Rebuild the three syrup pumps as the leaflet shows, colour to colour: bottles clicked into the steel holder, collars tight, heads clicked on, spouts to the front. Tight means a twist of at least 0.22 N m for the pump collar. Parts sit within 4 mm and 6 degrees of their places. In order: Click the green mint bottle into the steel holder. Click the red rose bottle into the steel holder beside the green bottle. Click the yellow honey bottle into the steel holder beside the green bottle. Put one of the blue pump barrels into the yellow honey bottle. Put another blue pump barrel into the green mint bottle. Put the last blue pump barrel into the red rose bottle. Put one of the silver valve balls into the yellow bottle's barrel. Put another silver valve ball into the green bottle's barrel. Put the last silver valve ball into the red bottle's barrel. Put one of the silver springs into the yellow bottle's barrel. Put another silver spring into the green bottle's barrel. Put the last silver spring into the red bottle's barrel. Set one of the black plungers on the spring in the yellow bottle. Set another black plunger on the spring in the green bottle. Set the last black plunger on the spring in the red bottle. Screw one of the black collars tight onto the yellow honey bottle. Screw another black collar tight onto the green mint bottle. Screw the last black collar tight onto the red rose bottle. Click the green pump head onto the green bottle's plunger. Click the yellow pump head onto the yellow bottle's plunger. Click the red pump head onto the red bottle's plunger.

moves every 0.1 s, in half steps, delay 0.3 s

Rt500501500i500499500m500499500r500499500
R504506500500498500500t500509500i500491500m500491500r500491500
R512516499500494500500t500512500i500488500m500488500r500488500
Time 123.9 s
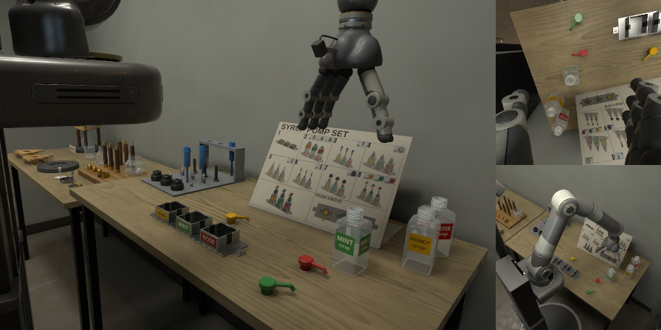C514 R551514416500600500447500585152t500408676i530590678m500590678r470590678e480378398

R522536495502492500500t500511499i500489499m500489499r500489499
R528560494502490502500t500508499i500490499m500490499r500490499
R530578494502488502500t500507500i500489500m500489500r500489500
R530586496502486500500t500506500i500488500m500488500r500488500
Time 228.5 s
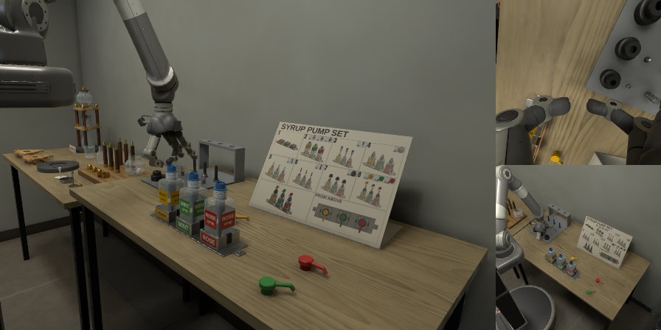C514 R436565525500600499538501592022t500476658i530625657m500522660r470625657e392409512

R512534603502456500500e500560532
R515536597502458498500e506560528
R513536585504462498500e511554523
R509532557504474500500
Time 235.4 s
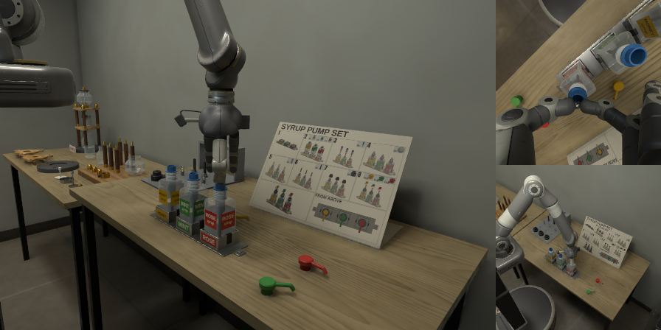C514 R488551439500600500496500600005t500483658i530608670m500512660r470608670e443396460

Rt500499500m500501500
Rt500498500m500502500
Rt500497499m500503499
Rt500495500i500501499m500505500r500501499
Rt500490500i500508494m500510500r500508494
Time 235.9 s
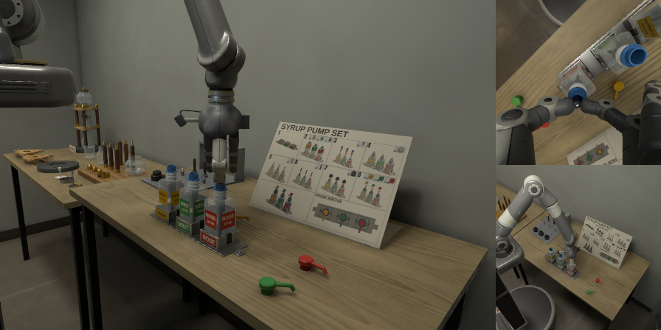C514 R488551439500600500496500600008t500482658i530608670m500514661r470608670e443396460

Rt500493500i500507495r500507495
Rt500496500i500514489r500515489
Rr500511491
R500498500i500509493r500509493
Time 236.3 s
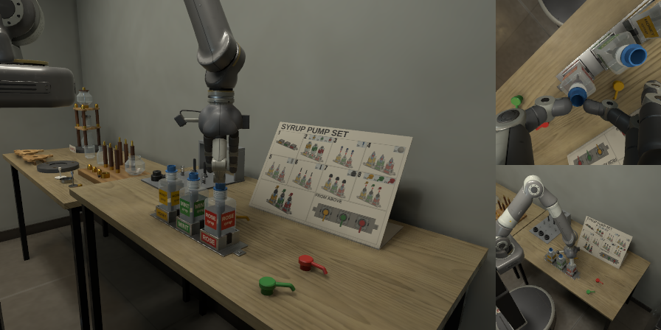C514 R488551439500600500496500600022t500476658i530609669m500521660r470609670e443396460

R495488510i500509492
R490482528i500505496r500505496
R481486557500498500500i500504497r500504497
R471494583
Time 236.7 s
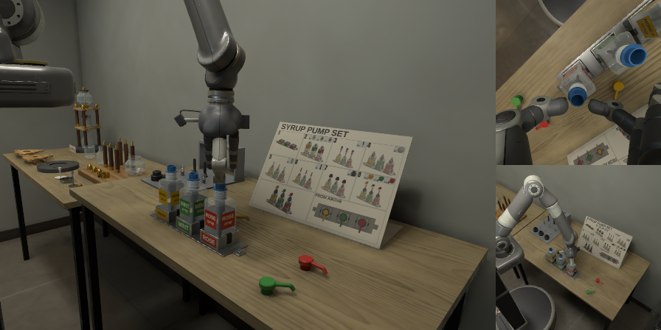C514 R488550439500600500496500600028t500473657i530618663m500524660r470619662e443396460

R468498596
R468500600
R466504602502500502500e463502556
R464504600e461504556
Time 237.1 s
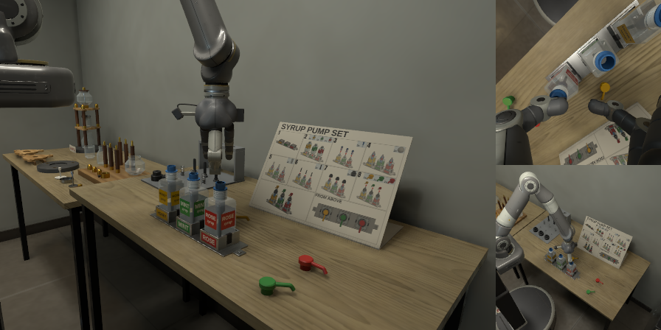C514 R483547453501600500496500600028t500473658i530624658m500525660r470624658e434392469

R466504600502500500500e461504552
R466502600e459506548
R466504600502500500500e459508548
R468504600e459510546
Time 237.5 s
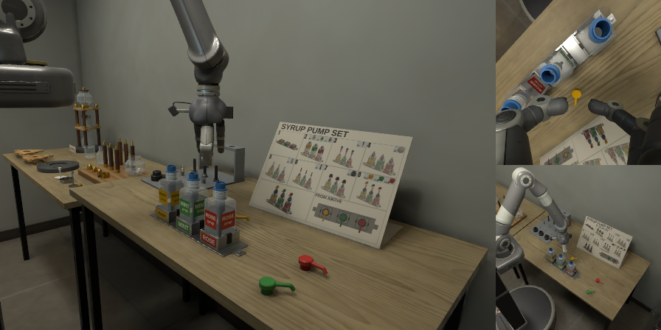C514 R475548476500600500496500600028t500473658i530623658m500525660r470624657e425393481

R468506600e459514546
R466510600502500500500e461518546
R466514600e463522546
R466516598e465526546
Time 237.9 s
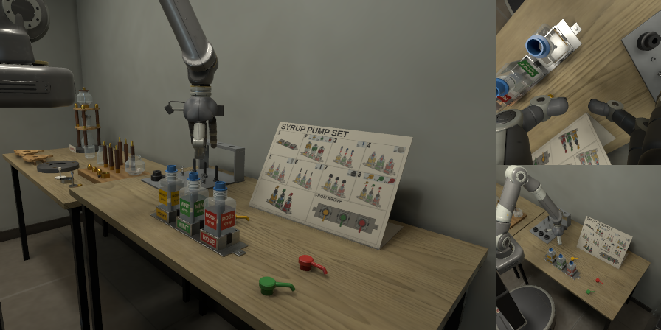C514 R468549498500600501496499600028t500473658i530623658m500525660r470624657e416396492

R466520598e465530544
R468524598504500500500e467534544
R468526596
R468528596
